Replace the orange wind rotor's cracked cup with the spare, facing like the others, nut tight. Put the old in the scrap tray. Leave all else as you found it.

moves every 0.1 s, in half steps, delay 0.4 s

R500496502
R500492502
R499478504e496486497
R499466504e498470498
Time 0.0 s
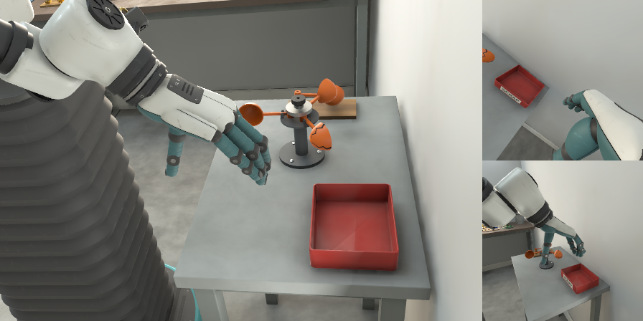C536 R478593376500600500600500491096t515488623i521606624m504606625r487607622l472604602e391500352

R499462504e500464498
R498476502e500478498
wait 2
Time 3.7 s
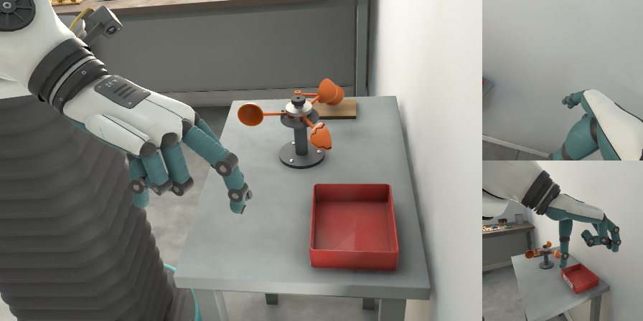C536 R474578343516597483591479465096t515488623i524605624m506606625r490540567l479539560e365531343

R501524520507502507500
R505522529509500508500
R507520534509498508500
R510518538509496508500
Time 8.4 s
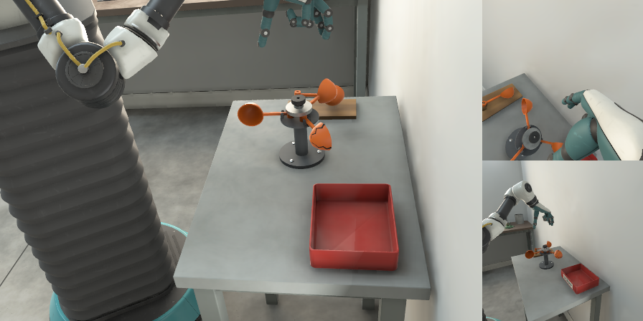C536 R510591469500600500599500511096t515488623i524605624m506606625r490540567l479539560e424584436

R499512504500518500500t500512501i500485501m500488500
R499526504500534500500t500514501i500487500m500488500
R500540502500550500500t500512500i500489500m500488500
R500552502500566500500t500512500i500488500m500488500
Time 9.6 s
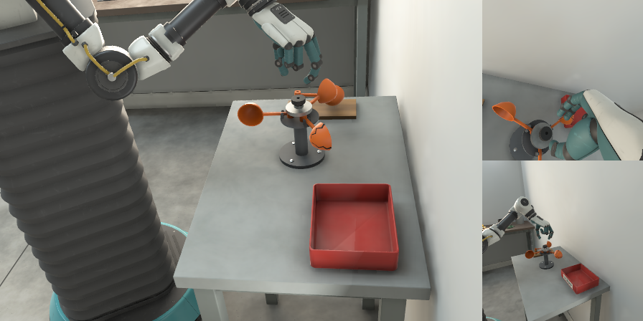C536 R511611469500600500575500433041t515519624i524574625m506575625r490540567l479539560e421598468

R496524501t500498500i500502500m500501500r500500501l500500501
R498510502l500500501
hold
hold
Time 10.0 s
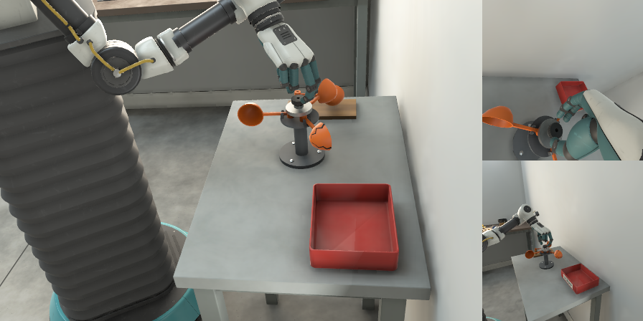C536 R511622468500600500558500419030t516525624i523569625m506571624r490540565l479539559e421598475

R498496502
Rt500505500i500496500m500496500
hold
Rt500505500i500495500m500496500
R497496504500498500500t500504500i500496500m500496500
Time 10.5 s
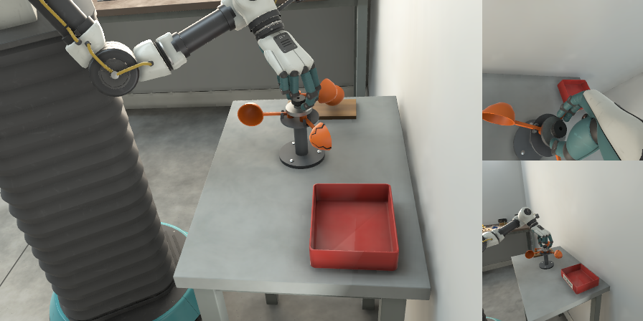C536 R511624468500600500559500419037t515521624i523572625m506573625r490540566l478539560e420599475

R498496502500496500500t500499500i500496500m500496500
R498496502500492500500i500495500m500496500
R498496500500486500500i500495500m500496500
R498498502498472500500t500499500i500495500m500496500
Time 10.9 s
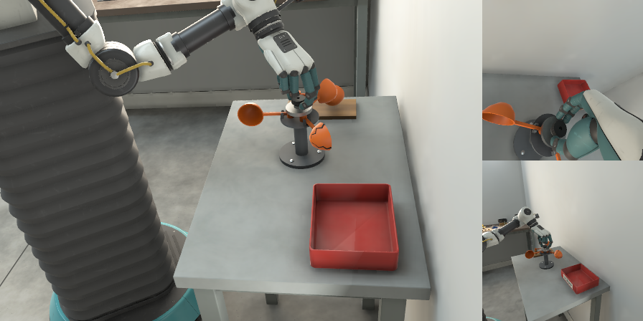C536 R511624468500600500559500419028t515525624i523568625m506569625r490540566l478539560e420599475

R498498502500458500500i500501500m500496500
R496496501500442500500t500501500i500499500m500501500
R496496501500428500500t501509499i499495499m500498499r500500499l500500499
R498496502500422500500t501519495i499489497m500493497r500500497l501500497
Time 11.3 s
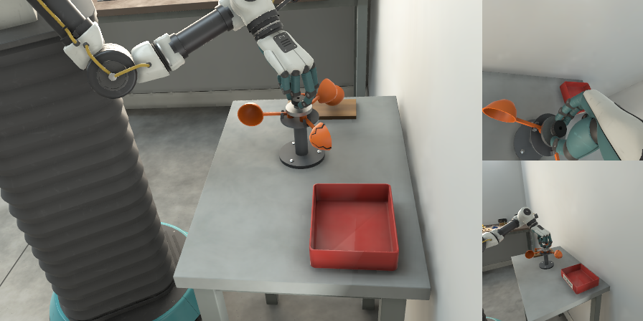C536 R511624468500600500565500424024t515524624i524563626m506563625r490540566l478539560e419599474

R497496504500420500500t502528491i498483494m500488495
R497496504502418500500t502528489i497482493m500487494r500500497l501501497
R497496504502418500500t502529489i496481493m499486494r500500497l501500497
R498496502502418500500l500500498
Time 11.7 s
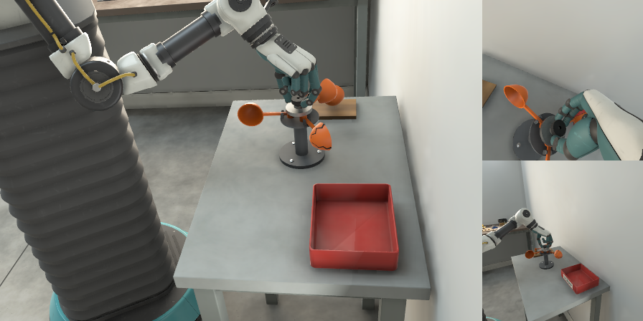C536 R511624468500600499591500460021t516527624i524564626m506562625r490540566l478539559e414600464

R498496502500422498500r500500497l500500498
R498496502500444498500l500500498
R498496502502468500500r500500497l500501498
R498496502502486500500
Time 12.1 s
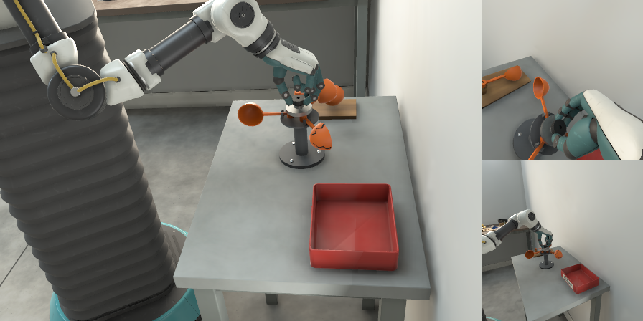C536 R511624468500600499598500517018t515529624i524563626m505561624r491540562l479539555e412595445

R498496502500496500500
Rr499501499l500501499
hold
R494496501t502521493i498485495m501490496r500501499
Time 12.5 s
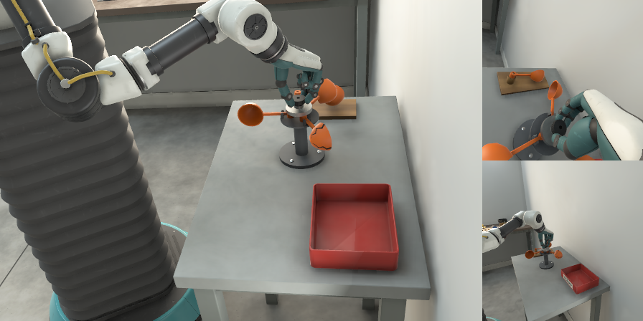C536 R511624469500600500586500551018t515529624i523563626m505560625r491540558l479540553e414588434

R473496504500502500500t500507499i500495499m500496499r501500500
R452496510500504502500t500499500i500501500m500501500r501499501l500499501
R448496522500506502500t501495500i499502499m500500498
R465500527500506502500t501492501i499504500m500495497
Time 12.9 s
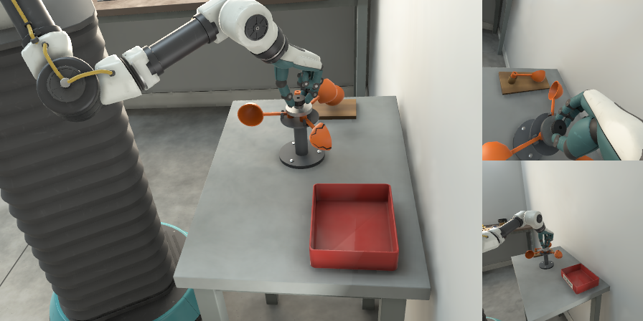C536 R511624469501600500586499551018t515529624i523563626m505560625r490541557l478541552e414588434

R514502527500506502500
R559500522500506502500t500498500m500493497
R565498501500506502500i500501500m500496499
R545498473500506502500i500502499m501501500r499499502l501499502
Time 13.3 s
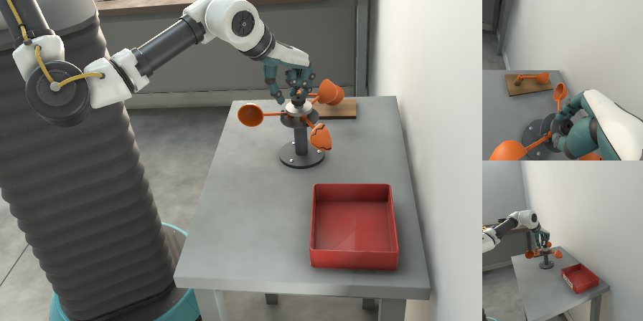C536 R505623472501600500587499549027t515528624i523565626m505575628r491540558l478540553e410588431

R528498452498506500500t499501500i500501499l501498503
R518496440498506498500t491504500
R487498435498506498500t484508500r500500502l500500502
R457500442498504498500t485515498
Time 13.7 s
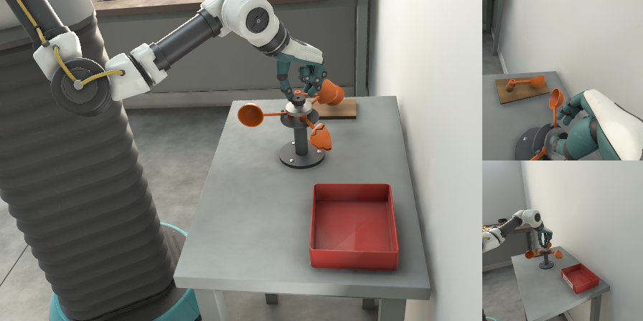C536 R513624474499600501589500546029t519523624i523568626m504565624r491540558l478540553e416592442

R450500482500504500500t496506499m501501500r500500502
R464494518500504500500t501500500r500500502l500500502
R477492539500504500500
R482494546500504500500i501499500r500500502
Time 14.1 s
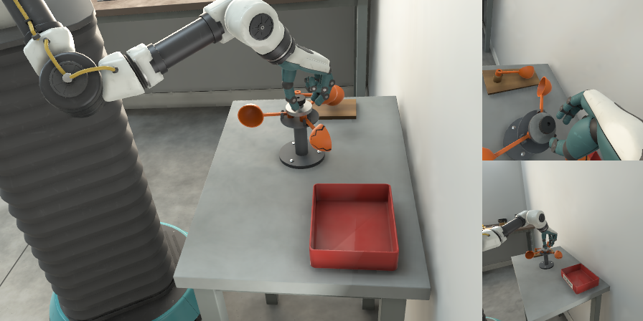C536 R513624462500600500591500542029t515524625i523569625m505567625r490539561l479539556e416587434

R479496553502504500500t501499500i504497500r500501501l500500502
R476496561504502501500r500501501
R474498558502500502500i506485498r500501501
R480500547502500502500i501485497
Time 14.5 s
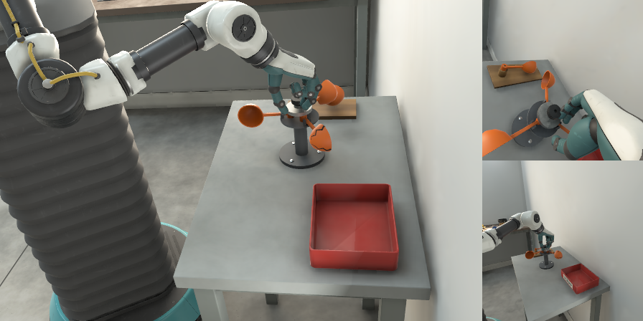C536 R507624462500600499593500538029t514526624i520571626m506568625r490539563l479539558e410585427

R519500530500502502500i499497499m501487497
R563498513500504500500i499502501m500494499
R565500487500504500500m500499500r500500501
R541500462500504500500m500502501
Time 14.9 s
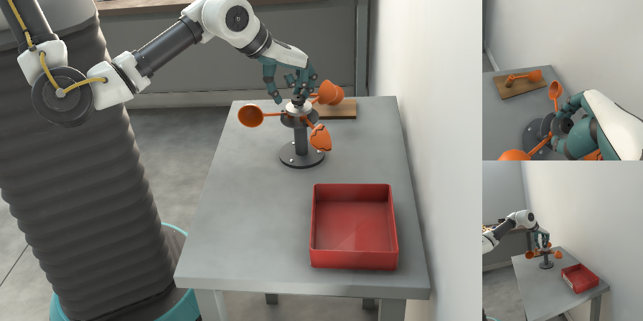C536 R505623473500600500594500535031t515525624i525567625m506576626r490540565l478539559e408592436

R521496449500506500500
R508498440498506500500t490504500
R476498437496504497500t486506500
R449498443496504497500t483512500
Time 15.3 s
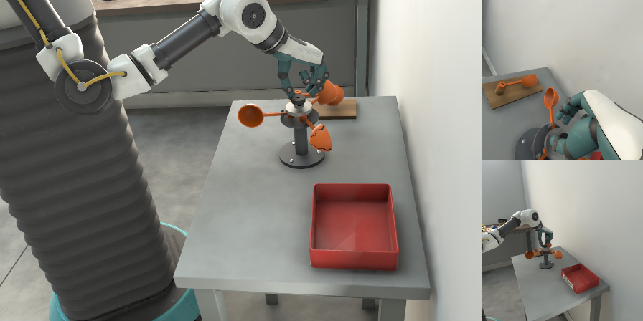C536 R514624473500600500595500533029t520523624i524568626m506567625r490540566l478539560e415594446

R450500485500504500500t492507499
R468496523500504500500t497501500
R482494546500504500500t500499500
R485496550500504500500
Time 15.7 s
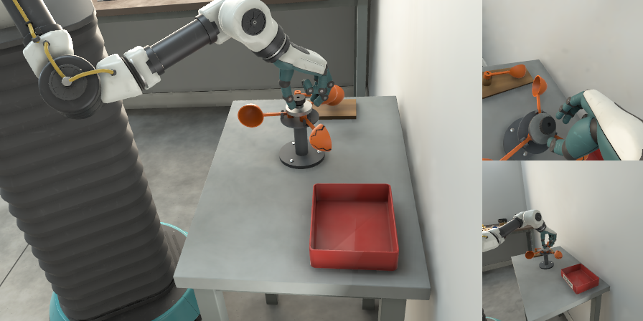C536 R512623462500600500596500528030t518523625i524568626m506568625r490540566l478539560e414589435

R484496556504502501500
R483496564506500501500i505497499
R481498564502500502500i505486498
R487500551501502504500i501485497m501491498
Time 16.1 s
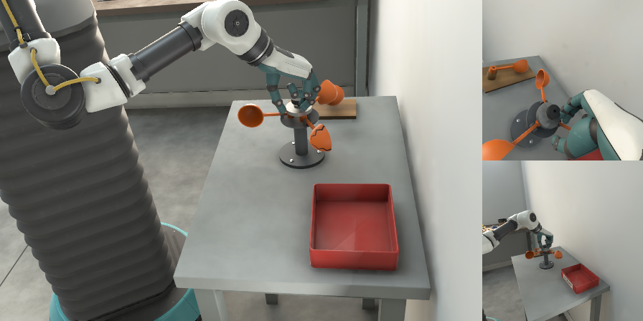C536 R507624462501600498597500524028t514526625i520570626m506568625r490540566l478539560e408589431

R524500526500502502500i500496499m501487497
R564498503500504500500i499501501m500495499
R561500476500504500500i499503501m501500500
R536500457500504500500
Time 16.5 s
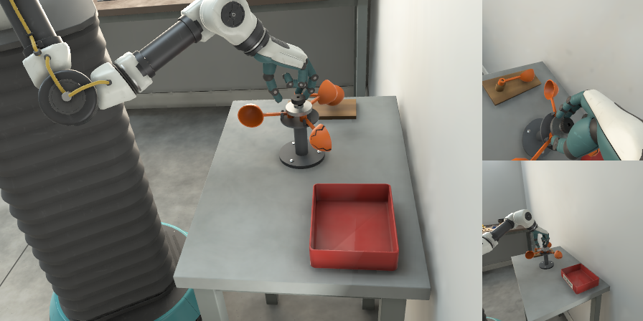C536 R505623474501600500598499521031t515526625i524568625m506576627r490540566l478539560e408596442

R513496447500504500500m500502500
R500498439498506500500t490503499
R468498440496506499500t486505499
R440498449496504497500t481510499
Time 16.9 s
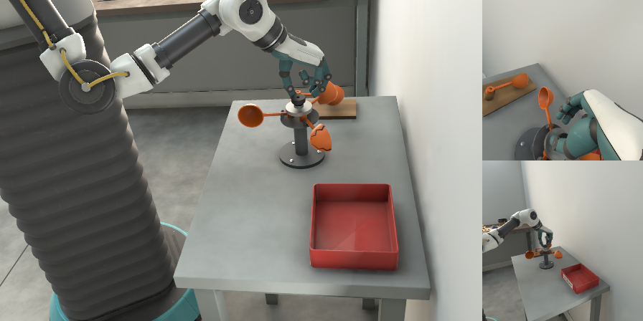C536 R515624473500600500598500518029t520523625i524568625m507567625r490540566l478539560e415596450

R446498493500502498500t490508498
R473496526500504500500t497501500
R508494548500504500500t500499500
R528496551500504500500t502499501
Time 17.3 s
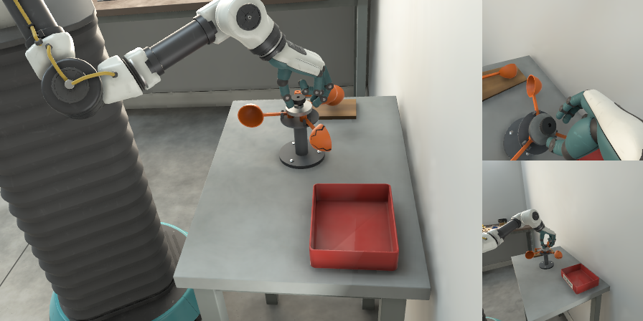C536 R511623462500600499599500514031t518523624i524568625m506569625r490540566l478539560e413591438

R525496545
hold
hold
hold
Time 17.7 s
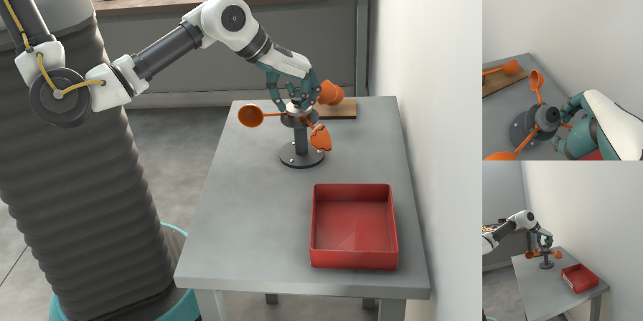C536 R508623464501600499599499510029t514526624i522571626m506569625r490540566l478539560e408592437

hold
hold
R500498502
hold
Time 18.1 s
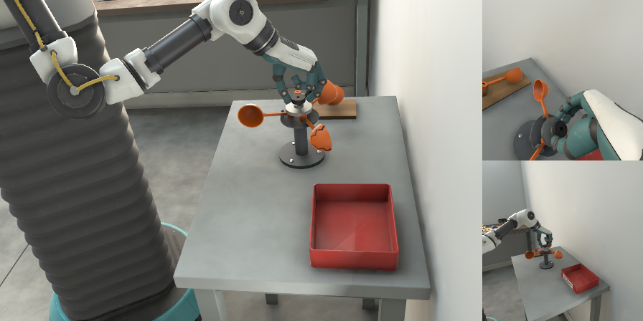C536 R511623469500600500599500510028t515525624i524568625m506569625r490540566l478539560e411595445

hold
R498496500
hold
hold
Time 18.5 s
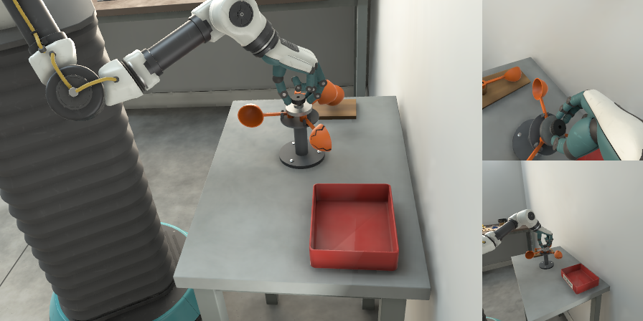C536 R511623468501600500599500510028t515525624i524568625m506569625r490540566l478539560e411595444

R481496515500502502500
R464496531500504502500
R471496540500506500500
R489500539m500492499
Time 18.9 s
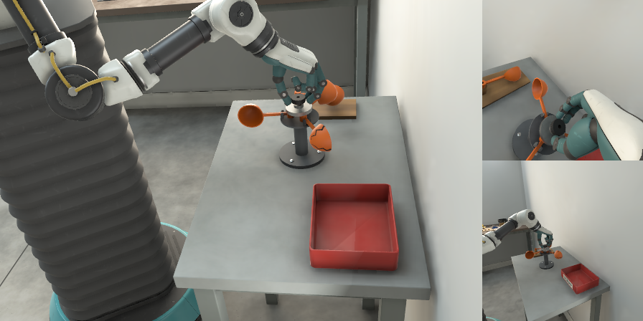C536 R511623468501600500599500510028t515525625i524568625m506569625r490540566l478539560e411595444

R525500522502504502500m500488498
R555496497500506500500m500491498
R549496472500506500500m500498499
R522498453500504500500m500502500
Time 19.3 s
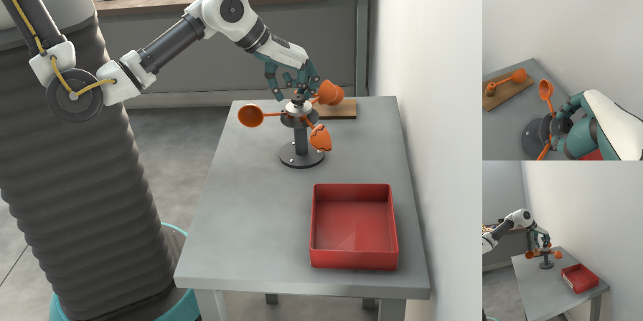C536 R507623474500600500600500507032t515525625i524568625m506576627r490540566l478539560e409598448

R503496444500504500500
R492498440498506500500t491504499
R467500446496506499500t487506499
R445498466498504498500t488513498
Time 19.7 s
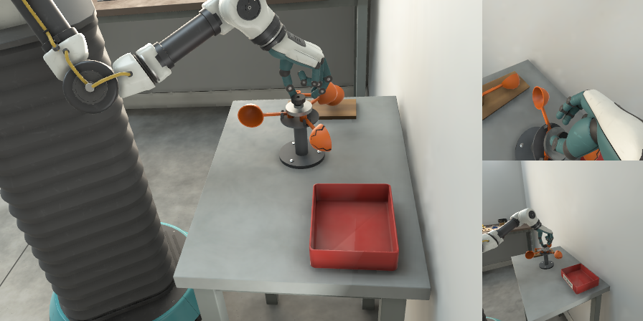C536 R515623472499600501600501504029t519523625i524568625m506566625r490540566l478539560e415597453

R451498504500504498500t496504499
R476494533500504500500t499500500
R494494546500504502500
R500496547500504500500t502499500
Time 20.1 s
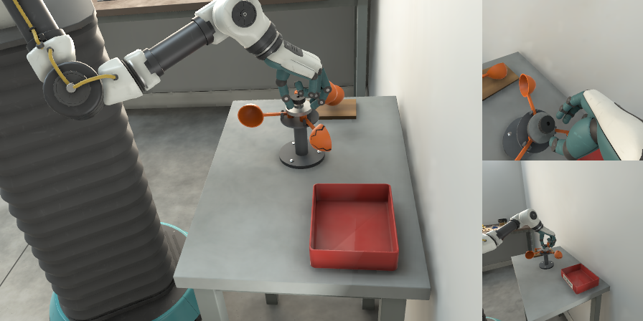C536 R511623461499600500600501499029t516524624i524568625m506568625r490540566l478539560e413593441

R501496553502502498500
R499498555502502500500i503489499
R498498550502502502500i501485499
R501500541502504502500i500491499m501490499
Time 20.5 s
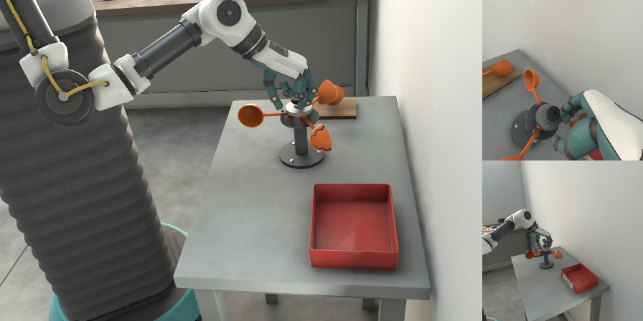C536 R506623464500600499600500495030t514526624i521574626m506568625r490540566l478539560e408595442

R528500513500504500500i499499500m500489498
R553498487500504500500i499503500
R545498463500504500500m500500499
R517498450500504500500m500502500
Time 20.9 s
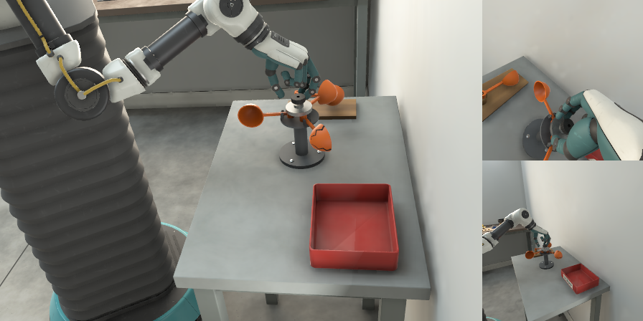C536 R507623475500600500600500493030t515526624i524566625m506575626r490540566l478539560e409600454

R495498444500506500500
R483498442498506500500t490504500
R457498452496504499500
R440498474498504500500t484513499
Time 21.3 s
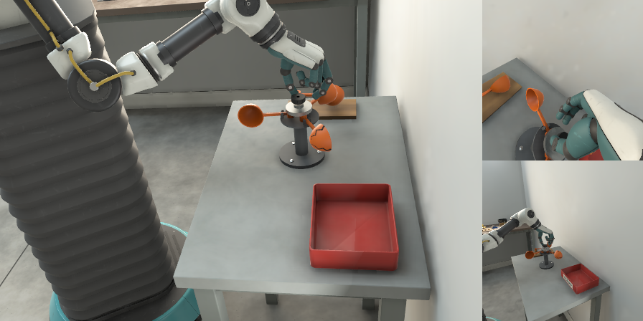C536 R515623471500600501599501489029t520523624i523568625m506567625r490540566l478539560e416598457

R452498510500504500500t495505499
R480496533500504500500t500501500
R500496547500504500500t502499500
R507496546500504500500
